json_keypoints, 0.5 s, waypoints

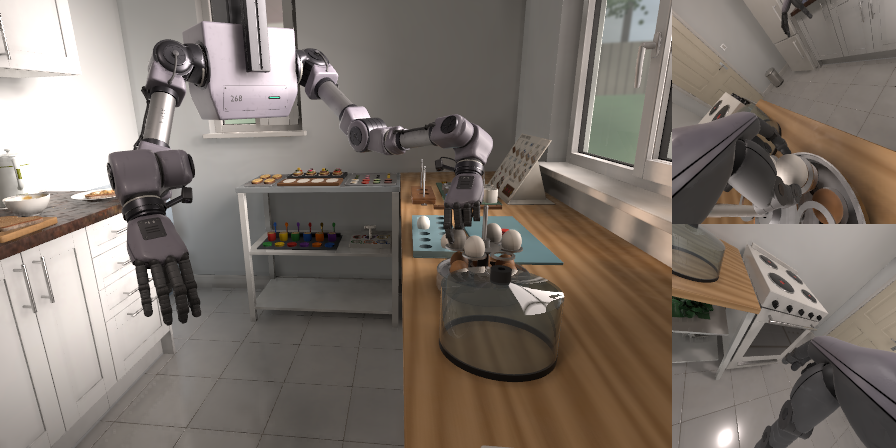R 592 -425 986, 0 0 -100, 100 0 0, 96, tips 15 -12 123, 26 105 124, 5 106 125, -16 106 122, -40 102 103. L 671 187 981, 5 6 -100, -39 92 3, 23, tips 15 -20 124, 23 -71 125, 5 -45 63, -12 -43 56, -28 -40 51. Base. Camera 1246 -578 1276, -78 57 -27, 60 80 -4
{"right": {"points": [592.1, -424.6, 1106.0, 534.1, -424.7, 986.0, 650.1, -424.7, 986.0], "thumb": [15.0, -12.0, 123.1], "index": [25.9, 105.4, 124.4], "middle": [5.0, 106.3, 125.3], "ring": [-16.1, 106.2, 121.7], "little": [-39.7, 102.0, 103.2]}, "left": {"points": [664.6, 179.9, 1101.0, 662.3, 206.6, 982.1, 679.2, 167.0, 980.7], "thumb": [15.4, -20.1, 124.1], "index": [22.7, -71.3, 125.4], "middle": [5.0, -45.1, 62.6], "ring": [-11.8, -43.2, 55.5], "little": [-27.8, -40.4, 50.8]}, "base": [0.0, 0.0, 0.000]}

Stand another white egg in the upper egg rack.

{"right": {"points": [592.3, -424.3, 1105.9, 534.2, -424.3, 986.0, 650.2, -424.3, 985.9]}, "left": {"points": [664.2, 179.7, 1091.6, 661.8, 207.3, 972.7, 679.3, 166.1, 971.2], "thumb": [15.4, -19.0, 124.1], "index": [22.7, -72.3, 125.4], "middle": [5.0, -44.3, 63.1], "ring": [-11.6, -42.6, 55.8], "little": [-27.4, -39.6, 50.8]}, "base": [0.2, -0.1, 0.000]}
